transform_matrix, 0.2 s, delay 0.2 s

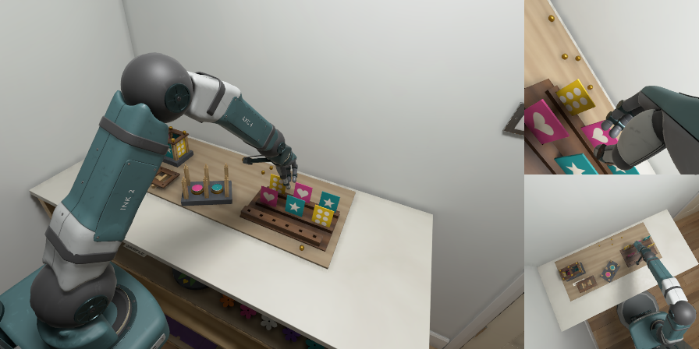R 664 -93 136, 5 -26 -96, 98 18 0, 21, tips 15 29 124, 23 65 126, 6 65 126. Base. Camera -7 -368 724, 69 39 -62, 52 -85 4
matrix: -0.173 0.984 0.051 0.664 0.949 0.180 -0.258 -0.093 -0.263 0.004 -0.965 0.136; gripper: 0.021; thumb: 0.015 0.029 0.124; index: 0.023 0.065 0.126; middle: 0.006 0.065 0.126
base: 0.000 0.000 0.000

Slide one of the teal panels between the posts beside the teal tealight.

matrix: -0.106 0.994 0.031 0.712 0.945 0.110 -0.307 -0.188 -0.308 -0.003 -0.951 0.131; index: 0.024 0.065 0.125; middle: 0.006 0.065 0.125
